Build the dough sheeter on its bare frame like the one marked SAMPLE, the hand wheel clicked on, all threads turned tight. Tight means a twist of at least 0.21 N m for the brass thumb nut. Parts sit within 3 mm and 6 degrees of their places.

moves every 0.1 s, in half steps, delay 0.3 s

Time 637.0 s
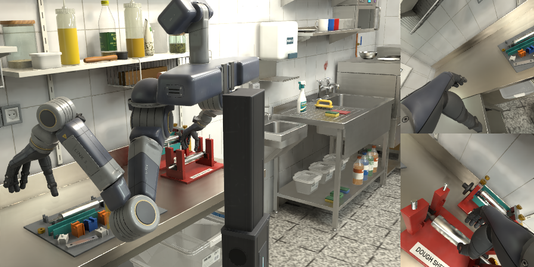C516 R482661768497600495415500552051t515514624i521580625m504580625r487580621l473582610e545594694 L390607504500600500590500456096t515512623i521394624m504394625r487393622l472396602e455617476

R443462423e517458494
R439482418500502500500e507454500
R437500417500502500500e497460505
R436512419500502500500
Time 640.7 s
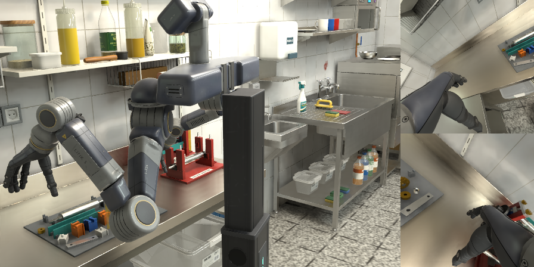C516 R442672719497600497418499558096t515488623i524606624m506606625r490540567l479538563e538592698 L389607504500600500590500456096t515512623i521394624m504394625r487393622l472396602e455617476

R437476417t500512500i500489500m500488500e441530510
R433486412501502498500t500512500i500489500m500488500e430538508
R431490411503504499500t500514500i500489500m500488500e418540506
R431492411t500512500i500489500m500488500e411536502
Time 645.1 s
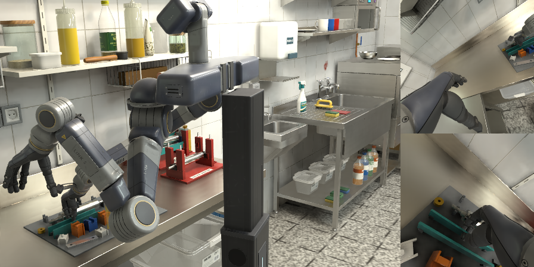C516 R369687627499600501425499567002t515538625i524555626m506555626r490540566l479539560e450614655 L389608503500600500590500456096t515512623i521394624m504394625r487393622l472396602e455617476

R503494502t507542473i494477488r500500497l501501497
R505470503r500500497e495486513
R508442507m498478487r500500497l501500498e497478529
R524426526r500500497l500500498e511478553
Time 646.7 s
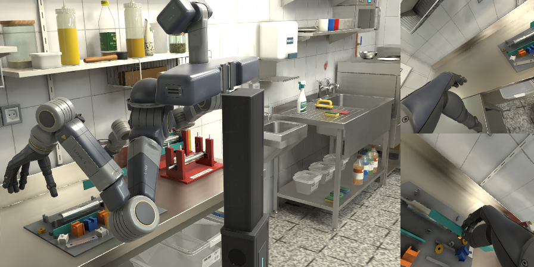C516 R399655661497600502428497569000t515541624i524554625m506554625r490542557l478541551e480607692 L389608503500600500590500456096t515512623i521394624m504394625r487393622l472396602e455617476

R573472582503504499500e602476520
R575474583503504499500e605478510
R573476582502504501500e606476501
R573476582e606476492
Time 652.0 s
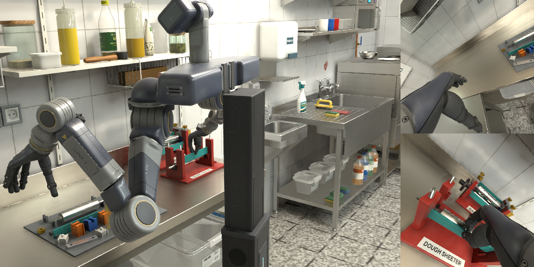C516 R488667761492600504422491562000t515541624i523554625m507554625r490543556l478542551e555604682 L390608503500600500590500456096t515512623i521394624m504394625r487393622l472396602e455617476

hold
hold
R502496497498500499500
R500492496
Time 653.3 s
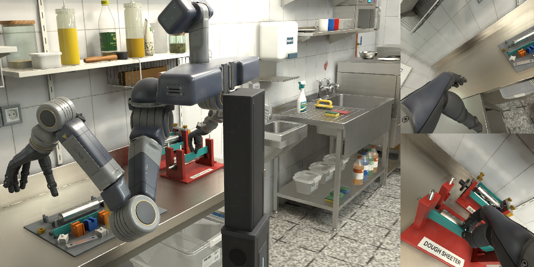C516 R488666761493600503422492562000t515541624i523554625m507554625r490543556l478542551e556603682 L389607504500600500590500456096t515512623i521394624m504394625r487393622l472396602e455617476

R501508498
R501512498
hold
R503500499
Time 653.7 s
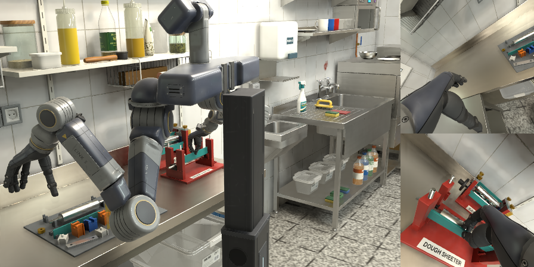C516 R488667761492600505423491563000t515541624i523554625m507554625r490543556l478542551e556604681 L389607504500600500590500456096t515512623i521394624m504394625r487393622l472396602e455617476

hold
hold
Rt507541475m497478485
R501500498
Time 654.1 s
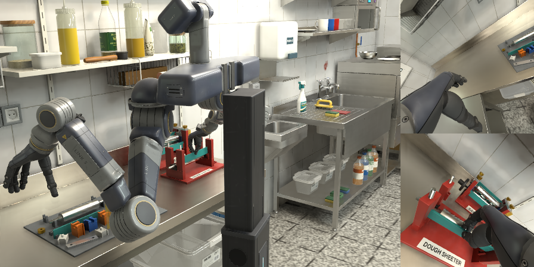C516 R488667761492600505423491563000t515541624i523554625m507554625r490543556l478542551e556605681 L390607503500600500590500456096t515512623i521394624m504394625r487393622l472396602e455617476

hold
R501498498
R501494498502500501500
R501490498
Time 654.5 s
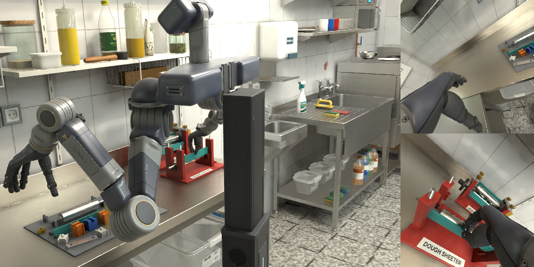C516 R488667761493600505423491563000t515541624i523554625m507554625r490543556l478542551e556604681 L390607504500600500590500456096t515512623i521394624m504394625r487393622l472396602e455617476

hold
hold
hold
hold
R502502501
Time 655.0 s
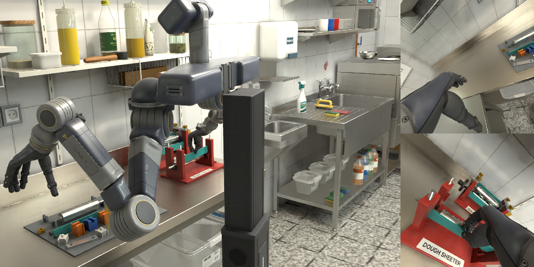C516 R488666761492600505423491563000t515541624i523554625m507554625r490543556l478542551e556604681 L389607504500600500590500456096t515512623i521394624m504394625r487393622l472396602e455617476

R502506501498500499500
R501508498
R501508498
R501508498
R501506498
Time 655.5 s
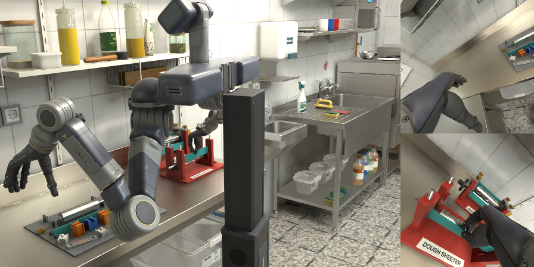C516 R488667762492600505423491563000t515541624i523554625m507554625r490543556l478542551e556604681 L389607504500600500590500456096t515512623i521394624m504394625r487393622l472396602e455617476

hold
hold
hold
hold
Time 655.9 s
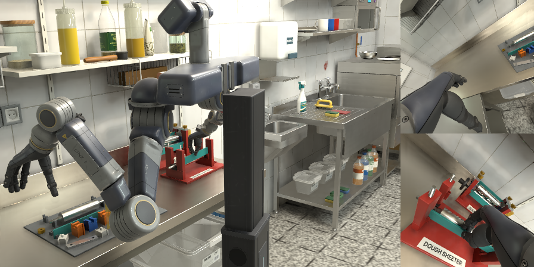C516 R488669761493600505423491563000t515541624i523554625m507554624r490543556l478542551e555605681 L389607504500600500590500456096t515512623i521394624m504394625r487393622l472396602e455617476

R503492499
R501486498
R501488498
R501494498
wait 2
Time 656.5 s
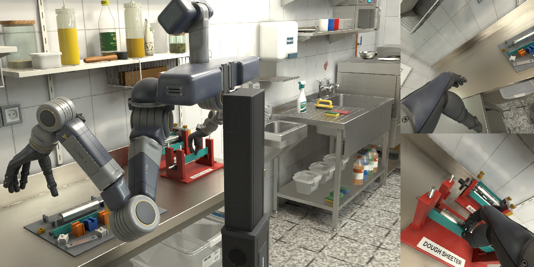C516 R488668762493600505423491563000t515541624i523554625m507554625r490543556l478542551e555605681 L389607504500600500590500456096t515512623i521394624m504394625r487393622l472396602e455617476

R501500498502500504500
R502500497507500508500
R502502497510498510500
R504502498508500509500
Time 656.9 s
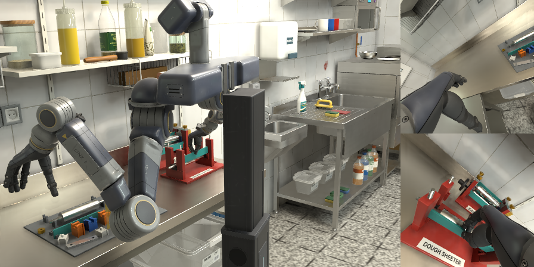C516 R488667762492600505423491563000t515541624i523554625m507554625r490543556l478542551e556605681 L389607504500600500590500456096t515512623i521394624m504394625r487393622l472396602e455617476

R504504498505500507500
R504506498
R501510498
R500508500
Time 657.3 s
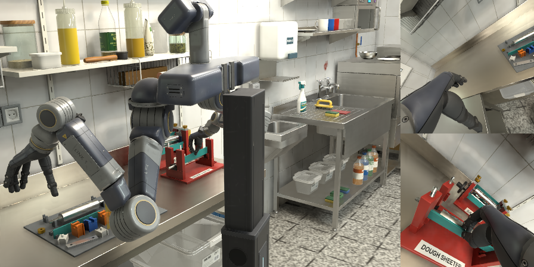C516 R488668761486598510424482562000t515541624i523554625m507554625r490543556l478542551e556609677 L390607504500600500590500456096t515512623i521394624m504394625r487393622l472396602e455617476

R501508498
R500508500500500500500
hold
hold
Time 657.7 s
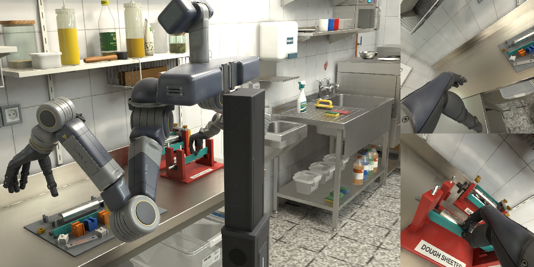C516 R488669761485598511424481562000t515541624i523554625m507554624r490543556l478542551e556611676 L390607503500600500590500456096t515512623i521394624m504394625r487393622l472396602e455617476

R500500500
hold
hold
hold
hold
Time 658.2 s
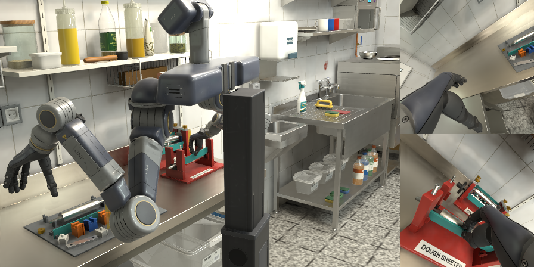C516 R488669761485598511424481562000t515540624i523554625m507554624r490543556l478542551e556611676 L390607503500600500590500456096t515512623i521394624m504394625r487393622l472396602e455617476

hold
R500496500
R500490500
hold
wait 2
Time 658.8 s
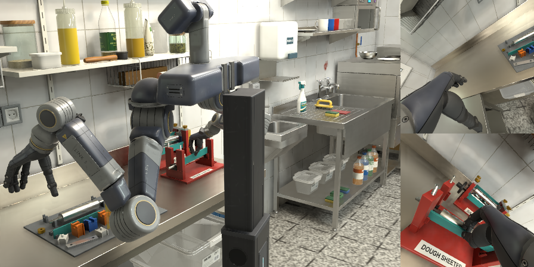C516 R488668761485598511424481562000t515540624i523554625m507554624r490543556l478542551e556611676 L390607504500600500590500456096t515512623i521394624m504394625r487393622l472396602e455617476

R500492500493500492500
R500486500486502485500
R500490500491502488500
hold
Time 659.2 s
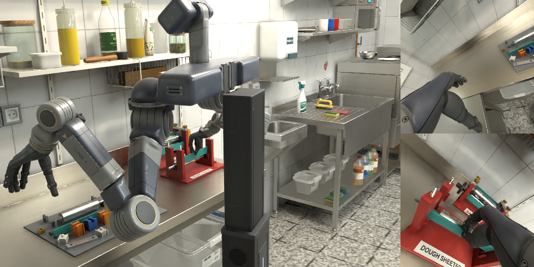C516 R488668761485598510424482562000t515540624i523554625m507554625r490543556l478542551e556611676 L390607504500600500590500456096t515512623i521394624m504394625r487393622l472396602e455617476

R499498497
hold
hold
R501502498
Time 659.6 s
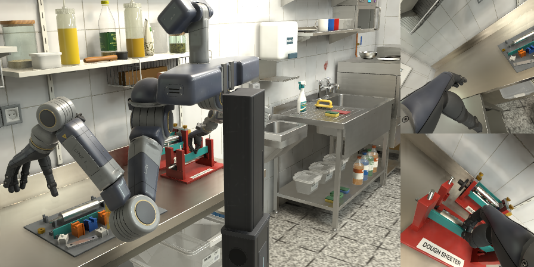C516 R488666762493600505423491563000t515540624i523554625m507554624r490543556l478542551e556605681 L389607504500600500590500456096t515512623i521394624m504394625r487393622l472396602e455617476

R501506498
R501508498
R501506498
R501506498
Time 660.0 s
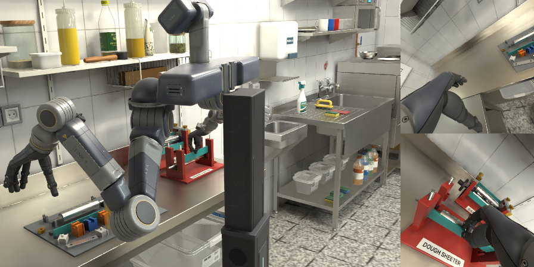C516 R488667761492600505423491563000t515540624i523554625m507554624r490543556l478542551e556605681 L390607504500600500590500456096t515512623i521394624m504394625r487393622l472396602e455617476

R501506498
R501504498
hold
hold
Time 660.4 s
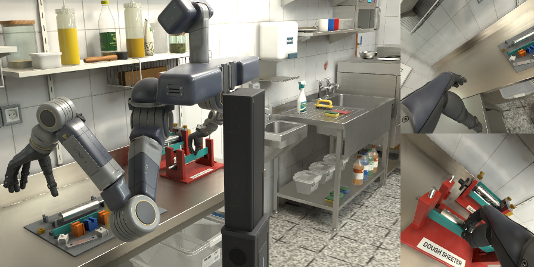C516 R488668761492600505423491563000t515540624i523554625m507554624r490543556l478542551e555606680 L390607504500600500590500456096t515512623i521394624m504394625r487393622l472396602e455617476

R501506498
R501514498
R501518498
R501514498
R501508498
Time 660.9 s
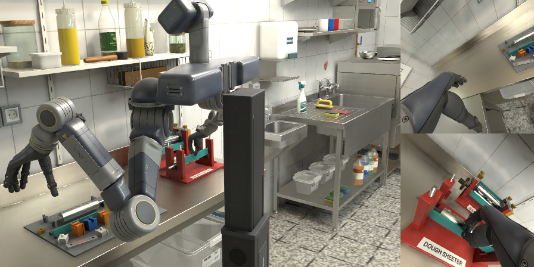C516 R488669761492600505423491563000t515540624i523554625m507554624r490543556l478542551e555607680 L390607504500600500590500456096t515512623i521394624m504394625r487393622l472396602e455617476

hold
hold
hold
Rt503522491i497487495m498488494
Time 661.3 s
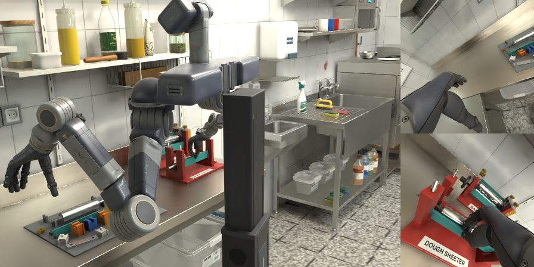C516 R488673761492600505423491563000t515540624i523554625m507554624r490543556l478542551e554609680 L390607504500600500590500456096t515512623i521394624m504394625r487393622l472396602e455617476

Rt501500500i500499500m500499500
Rt500499500i500502500m501501500
Rt500498500i500503500m502503500
Rt500498499i500504499m501504499
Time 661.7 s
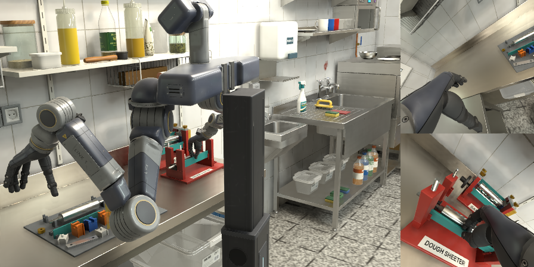C516 R488673761492600505423491563000t515540624i523554626m505554625r490543556l478542551e554609680 L390607504500600500590500456096t515512623i521394624m504394625r487393622l472396602e455617476

Rt500496500i500505500m500505500r500499502l500499501
Rt500496500m500506500r500496504l501498505
Rm499506501r500499505l500499504
Rm499505501r500499503l501498504
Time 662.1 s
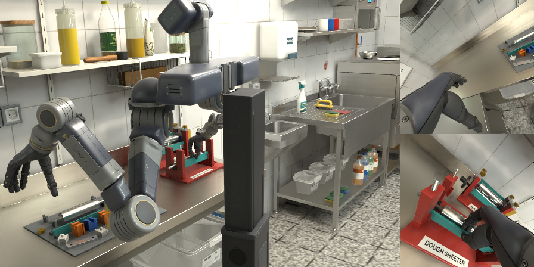C516 R488673761492600505423491563006t515537624i523557625m507557624r490543556l478542551e554609680 L390607504500600500590500456096t515512623i521394624m504394625r487393622l472396602e455617476

Ri500502500r500501504l500499504e489524491
Rm500503502l501499504e480544483
Rm500503502r500501503l500501503e474550480
R500500500i501501500r500500502l501500502e471546483
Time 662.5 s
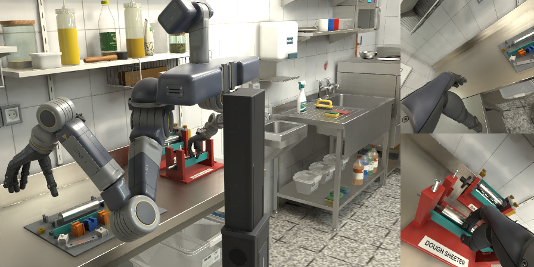C516 R488672761492600505423491563013t515533624i523560626m506561624r490541561l478539555e554609680 L390607504500600500590500456096t515512623i521394624m504394625r487393622l472396602e455617476

Rl500500501e468544484
R500502500498500499500i500499500r500499501e466540487
Rr500499501e463538488
Re461536487
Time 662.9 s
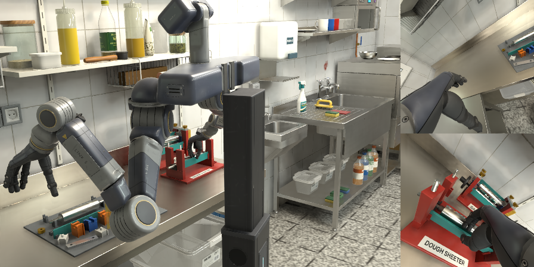C516 R488672761492600505423491563014t515533624i524562625m506562625r490542564l479539559e549619676 L390607504500600500590500456096t515512623i521394624m504394625r487393622l472396602e455617476

Re460532489
Rm501503502e459528490
Re458526492
Re458524492
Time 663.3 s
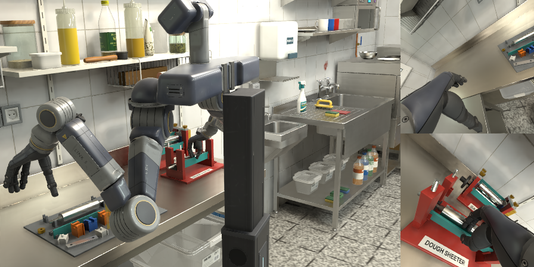C516 R488672761492600505423491564013t515533624i524561625m506561625r490540566l478539560e541627673 L390607504500600500590500456096t515512623i521394624m504394625r487393622l472396602e455617476

Re459520495
Re459516495
Re458514496
Rm500504501e460512497
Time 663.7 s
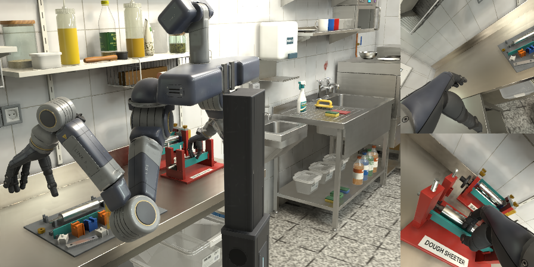C516 R488672761492600505423491564013t515533624i524561625m506561626r490540566l478539560e532633671 L390607504500600500590500456096t515512623i521394624m504394625r487393622l472396602e455617476

Re460510497
R501482498
R502456497
R512434479m500499500
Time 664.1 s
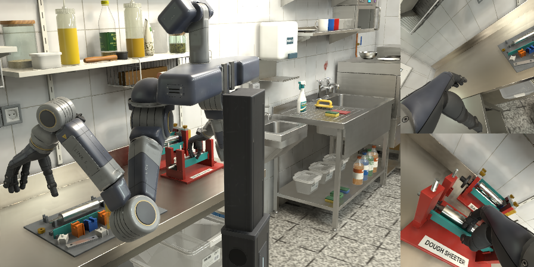C516 R488673761493600505423491564013t515533624i524561625m506561625r490540566l478539560e524636670 L389607504500600500590500456096t515512623i521394624m504394625r487393622l472396602e455617476

R525424450m500497499
R517432422501498498500
R501450403m500498499
R480472396499498497500
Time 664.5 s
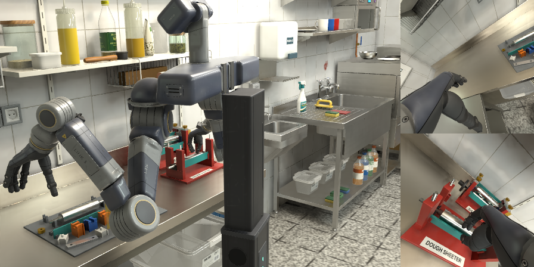C516 R490663758493600505423491563014t515533624i524561625m506564626r490540566l478539560e521637670 L389607504500600500590500456096t515512623i521394624m504394625r487393622l472396602e455617476

R461490396500498496500
R449506401
R440518405499498497500
R435528413499496497500
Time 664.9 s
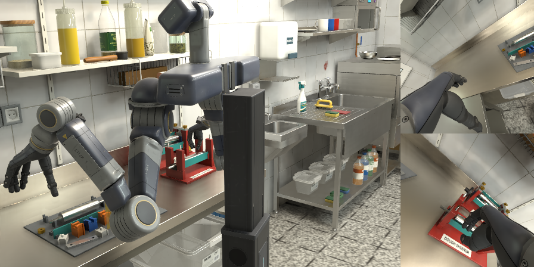C516 R488654738495600506422492563013t515533624i524560625m506561625r490540566l478539560e520643658 L390607503500600500590500456096t515512623i521394624m504394625r487393622l472396602e455617476

R431536420500496496500
R424544435
R418550450501498498500
R422552475
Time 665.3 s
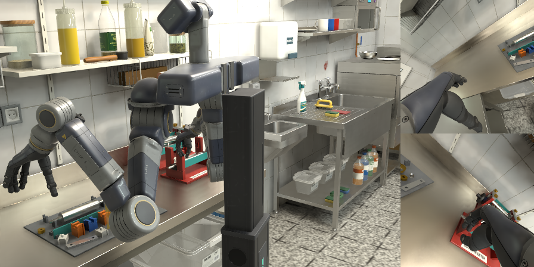C516 R475658718497600506421494561013t515533624i524560625m506561625r490540566l478539560e513648640 L389607504500600500590500456096t515512623i521394624m504394625r487393622l472396602e455617476

R430550501501500498500
R455536511
R483514509
hold
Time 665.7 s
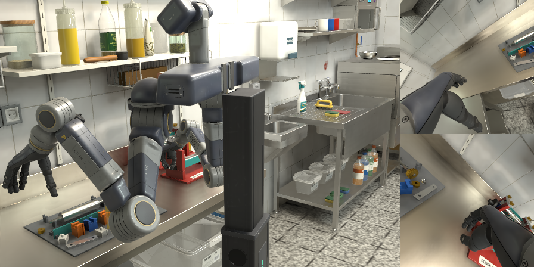C516 R457669709499600507421495561013t515533624i524560625m506561625r490540566l478539560e511648628 L389608503500600500590500456096t515512623i521394624m504394625r487393622l472396602e455617476

R504498500
hold
R503500499
hold
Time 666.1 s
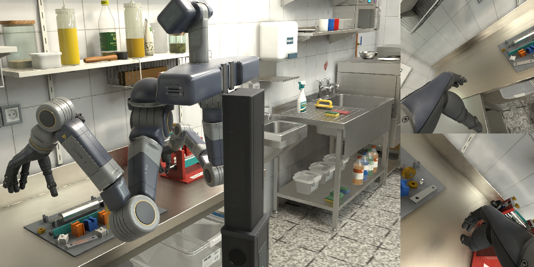C516 R453672711500600507421496561013t515533624i524560625m506561625r490540566l478539560e511648631 L389607504500600500590500456096t515512623i521394624m504394625r487393622l472396602e455617476

R503502502
hold
hold
hold
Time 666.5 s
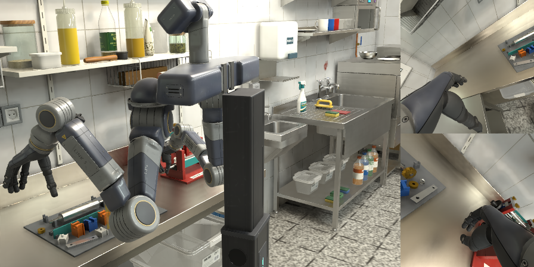C516 R453672711500600507421495561013t515533624i524560625m506561625r490540566l478539560e511648631 L389608503500600500590500456096t515512623i521394624m504394625r487393622l472396602e455617476

Ri500501500
Rt500494501i501508502m500503501r500499502
Rt500480503i500523503m500515503r499498516l501498506
Rt500465501i499535501m499526503r497515543l501502529
Rt500462498i498534498m498537500r496548553l497528547
Rt500473496i497523496r498562538l492557539
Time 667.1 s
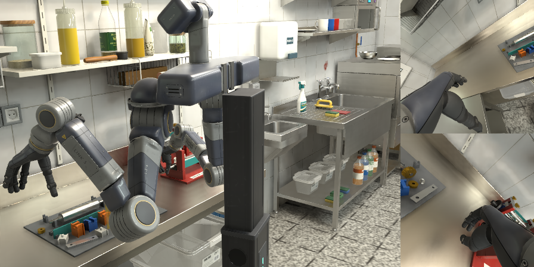C516 R453672711500600507421495561019t515530625i524565627m506563626r490540567l478539560e511648631 L389607503500600500590500456096t515512623i521394624m504394625r487393622l472396602e455617476

Ri498511497m498520497r500553513l492557516
Rm499509498r501523500l495540495
Rr500511499l500515494
R497496501t500509501i500495501m500496499r500496499l501487503
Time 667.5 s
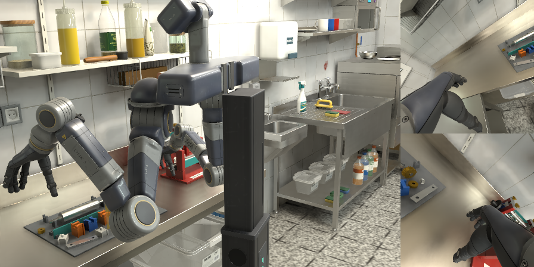C516 R453673711500600507421495561096t515491624i522603625m505600627r487589623l474577611e511648631 L389607503500600500590500456096t515512623i521394624m504394625r487393622l472396602e455617476

R474482497t500516501i500488501m500488500r500489500l501478505
R448470486i500489501m500488500r500489500l501494503
R432470465501498498500t500512500i500493499m500488500r500488500l501498501
R426478443t500512500i500493499m500488500r500489500l501495500
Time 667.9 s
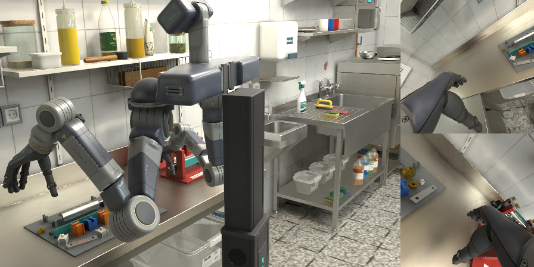C516 R452672711500600507421495561094t515493624i521601626m504603625r488602622l472592607e511648631 L389607503500600500590500456096t515512623i521394624m504394625r487393622l472396602e455617476

R428484428501498498500t500514500i500491499m500488500r500489500l500488500
R431488423502498497500t500512500i500489500m500488500r500488500
R435492421502498497500t500504500i500488500m500488500r500489500
R437496422502498497500t500502500i500489500m500495500r500495500l500499500e487496534
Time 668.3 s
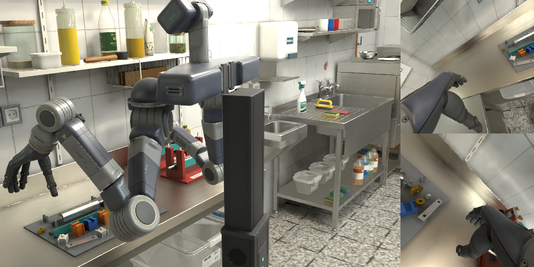C516 R437666702501600507420496560063t515510624i521589626m504587625r488586622l473581610e511648637 L389607504500600500590500456096t515512623i521394624m504394625r487393622l472396602e455617476

R438498420t500502500i500495500m500495500r500497500
R441500419499498497500m500498500
R443502416500498496500t501515497i500494499m500494499
R443502416502498497500t500504500i500497500m500499500
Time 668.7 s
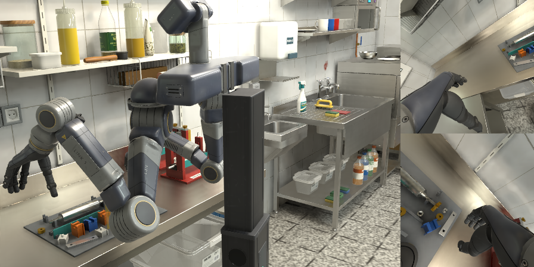C516 R422665685504599509419498559043t515518624i521575625m504575625r488575622l472576609e509648642 L389608503500600500590500456096t515512623i521394624m504394625r487393622l472396602e455617476

R444502414502498497500t500498500i500499500
R448504414500498496500
R449506413499498497500i500502500m500501500e431478523
R452508412501498498500e428476512
